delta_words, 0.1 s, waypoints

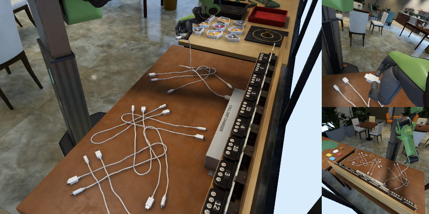R 99 543 1134, -27 95 -17, -54 0 84, 6, tips 18 32 106, 18 61 108, 6 45 63, -10 43 55. Base. Camera 1536, 0 65 76, 100 -1 0

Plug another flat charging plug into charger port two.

R right 1 away 1 tipaway 0 close 6t500516492i504482489m500500500r500499501 B500500499
